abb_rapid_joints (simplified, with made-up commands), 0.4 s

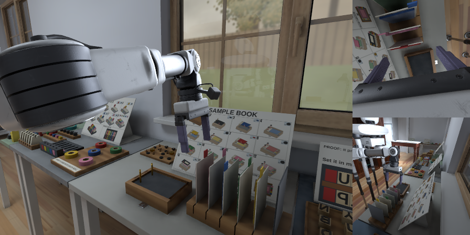R joints 86 102 -81 103 -86 98 -75, 652 -302 209, 1 -17 -99, -100 -6 -1, 110. Torso joints 605. Base. Camera 222 -593 392, 74 64 -21, 65 -76 -1
MoveAbsJ [85.9,101.5,-80.8,103.2,-86.0,98.4,-75.4], v10, fine, tool0;
g_MoveTo 110.0;
Set_torso [604.9];
Set_base [0.0,0.0,0.0];

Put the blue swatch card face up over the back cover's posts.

MoveAbsJ [85.3,102.4,-84.0,92.1,-91.7,96.6,-85.7], v300, fine, tool0;
Set_base [-0.1,0.0,0.0];
